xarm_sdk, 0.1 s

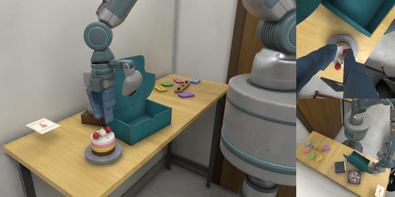R 320 479 117, -5 -1 -100, -93 -37 5, 20. Camera -242 799 434, 70 -61 -37, -65 -76 1
arm.set_servo_cartesian([320.1, 479.2, 116.6, 177.1, 0.2, -68.1])
arm.set_gripper_position(190)

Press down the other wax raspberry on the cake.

arm.set_servo_cartesian([314.8, 498.8, 127.0, 177.1, 0.2, -68.1])
